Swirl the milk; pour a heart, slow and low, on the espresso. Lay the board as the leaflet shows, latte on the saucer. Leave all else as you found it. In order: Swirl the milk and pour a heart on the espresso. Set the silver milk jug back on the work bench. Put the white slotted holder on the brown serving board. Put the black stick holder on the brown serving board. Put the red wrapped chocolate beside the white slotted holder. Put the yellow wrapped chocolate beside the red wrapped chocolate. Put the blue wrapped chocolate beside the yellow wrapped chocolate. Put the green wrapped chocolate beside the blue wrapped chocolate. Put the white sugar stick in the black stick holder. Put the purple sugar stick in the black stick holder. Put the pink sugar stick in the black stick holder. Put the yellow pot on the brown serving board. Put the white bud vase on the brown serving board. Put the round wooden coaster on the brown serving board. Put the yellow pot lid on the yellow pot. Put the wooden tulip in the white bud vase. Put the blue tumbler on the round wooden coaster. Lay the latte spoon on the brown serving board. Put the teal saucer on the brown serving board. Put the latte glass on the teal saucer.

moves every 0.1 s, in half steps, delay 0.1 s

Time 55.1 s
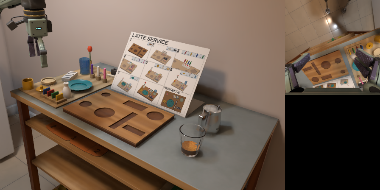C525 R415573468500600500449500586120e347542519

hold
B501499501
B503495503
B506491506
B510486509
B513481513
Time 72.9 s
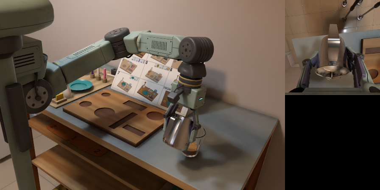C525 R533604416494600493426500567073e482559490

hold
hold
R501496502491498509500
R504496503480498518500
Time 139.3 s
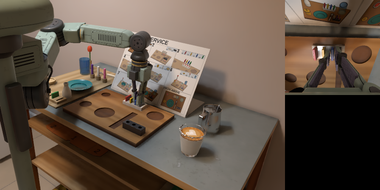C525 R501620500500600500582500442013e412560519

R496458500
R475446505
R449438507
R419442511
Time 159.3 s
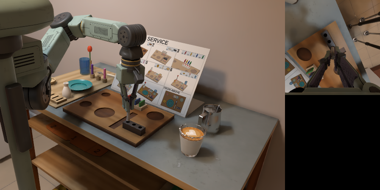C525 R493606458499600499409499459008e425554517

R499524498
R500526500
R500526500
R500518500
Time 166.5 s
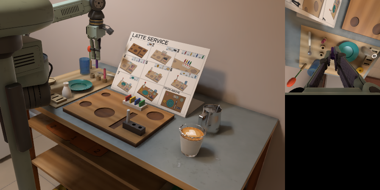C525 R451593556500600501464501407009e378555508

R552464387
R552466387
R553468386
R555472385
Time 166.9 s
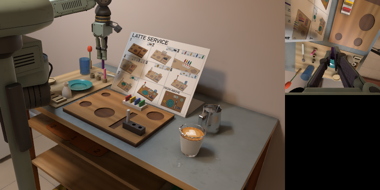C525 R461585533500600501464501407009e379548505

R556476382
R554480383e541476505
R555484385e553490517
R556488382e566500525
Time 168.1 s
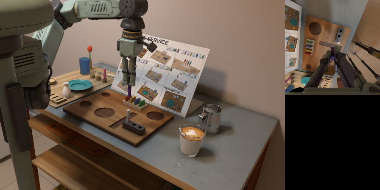C525 R494586462499600501464501407009e422543512

R516584464
R508562482
R503536494
R502516499
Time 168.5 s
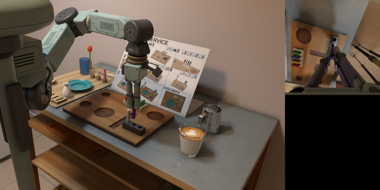C525 R498602453499600500464500407009e432549514

hold
hold
hold
R501504502499500498500
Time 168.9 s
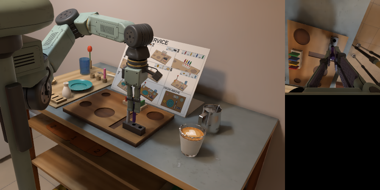C525 R499604453500600500464500407009e432550514

R499510503498500496500
R498514501
R500516500
R500520500
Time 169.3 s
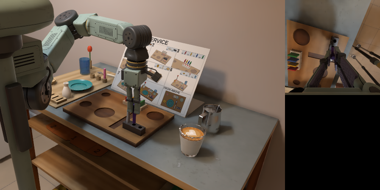C525 R498606454502600499464500407009e431551515

R500526500
R500528500
R500526500
R500518500
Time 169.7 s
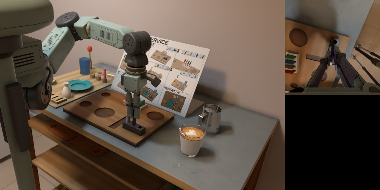C525 R499611454501600499464500407009e431553516

hold
hold
hold
R500500500502500499510
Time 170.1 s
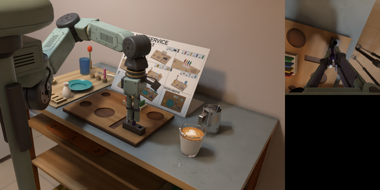C525 R499613453502600499464500407009e432554516

hold
R500500500500500500500
hold
hold
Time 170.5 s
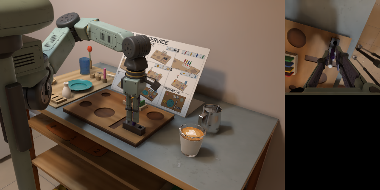C525 R499613453502600500464500407019e432553516

R500494500
R500484500
R500466500
R500450500
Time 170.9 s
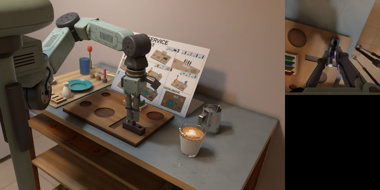C525 R499612454502600499464500407019e431553516

R491446521
R480454555
R469468588
R462480610500500500506
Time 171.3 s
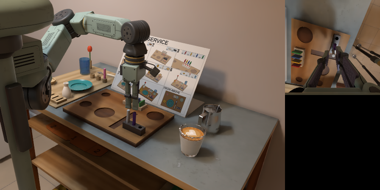C525 R497601459502600499464500407019e426551516

R457488620501500502500
R456494623
R458498622e410508490
R458500622e416502485
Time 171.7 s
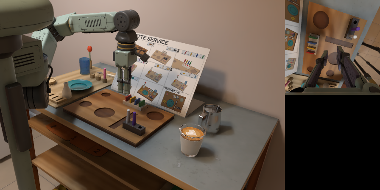C525 R488598483502600499464500407025e406558518

R456500623e428496481
R454502624e437492478
R455504625e449498482
R456504623503500501500e466512492
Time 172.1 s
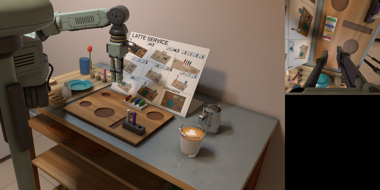C525 R479598508501600499464499407025e390558514

R458508622e475516496
R457510624e480490488
R457510624e490482490
R457508624503500501500e499496498
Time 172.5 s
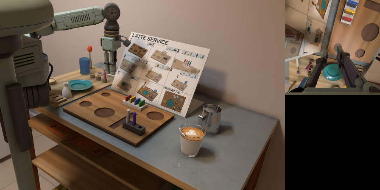C525 R470600534501600499464499407025e384559512

R460512618
R462516610
R470514590
R481510561
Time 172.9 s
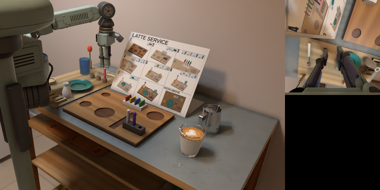C525 R460602558501600499464499407025e385560513

R493506533
hold
hold
R502500499501500502500
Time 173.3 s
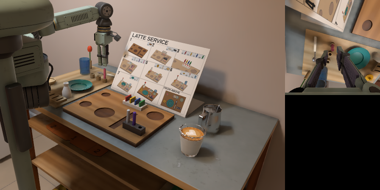C525 R457603567501600500464500407025e387561514

R500500500
hold
R500506500
R502516499
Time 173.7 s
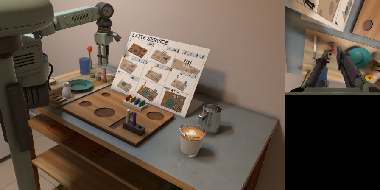C525 R457603567500600500464500407025e387561514

R502534499
R500550500
R500552500
R500540500
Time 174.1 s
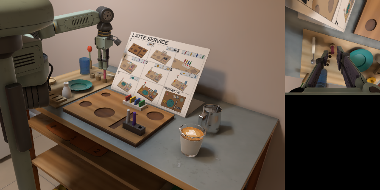C525 R458610567500600500464500407025e386564514

R500524500
R500510500
hold
hold
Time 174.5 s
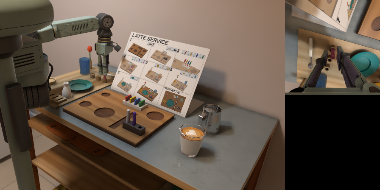C525 R458615567500600500464500407025e385567515

R500500500500500500483
hold
hold
hold
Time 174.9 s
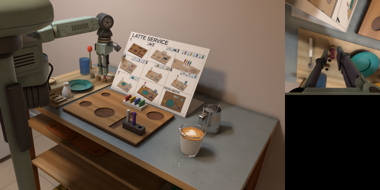C525 R458615567500600500464500407025e385567515

hold
hold
hold
hold
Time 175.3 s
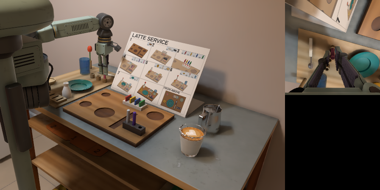C525 R458615567500600500464500407011e385567515

hold
R500494500
R500486500500500500497
R500470500
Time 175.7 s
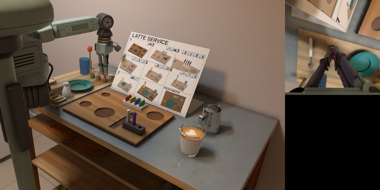C525 R458615567500600500464500407009e385567515

R500456500
R506442483
R516436455
R528436427
